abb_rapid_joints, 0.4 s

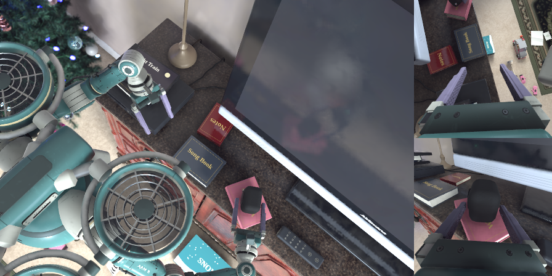R joints 1 65 14 54 137 -68 92, 395 -462 50, 84 48 -26, 50 -87 0, 80. L joints 88 -11 -27 54 68 -115 138, 372 -73 186, -9 -49 -86, -98 18 0, 80. Torso joints 558. Camera 65 -383 1254, 32 14 -94, 64 -76 10
T_ROB_R: MoveAbsJ [0.5,65.3,13.8,53.7,137.4,-68.1,91.7], vmax, fine, tool0;
T_ROB_R: g_MoveTo 79.8;
T_ROB_L: MoveAbsJ [87.6,-10.8,-27.5,54.4,67.6,-114.6,138.1], vmax, fine, tool0;
T_ROB_L: g_MoveTo 79.8;
Set_torso [557.7];

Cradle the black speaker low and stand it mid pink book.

T_ROB_R: MoveAbsJ [-24.0,69.2,41.6,51.5,140.2,-80.5,92.7], vmax, fine, tool0;
T_ROB_L: g_MoveTo 80.0;
